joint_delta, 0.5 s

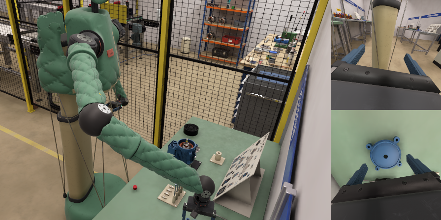R joints 71 63 -105 74 -90 56 -73, 749 -660 79, 0 0 -100, -100 9 0, 110. L joints -53 50 -14 98 122 -89 29, -27 352 -3, -38 -92 3, -92 37 -10, 110. Torso joints 912. Base. Camera 657 -1449 1036, -10 88 -47, 99 15 7

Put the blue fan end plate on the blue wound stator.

R501499500500499501502501 B500500500
